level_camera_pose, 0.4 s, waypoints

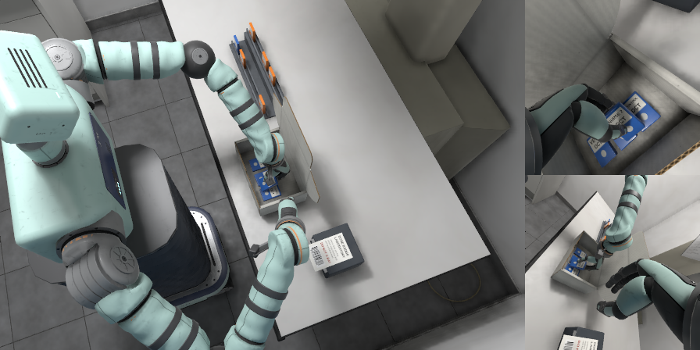R 58 965 272, 14 99 5, 1 -6 100, 26, tips 13 20 104, 18 59 106, 4 59 105. L 18 1172 458, -44 88 -15, -83 -47 -30, 18, tips 13 -23 105, 18 -54 106, 3 -54 105. Base. Camera 1217, -1 93 37, 100 1 0
R515741318514599505501494600026t500500500i500500500m500500500 L505793364456588485417453470018t500500500i500500500m500500500 B500500500

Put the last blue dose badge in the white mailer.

R515741318514599505501495600026 L507795365461591487414459469040t500510500i500488500m500489500
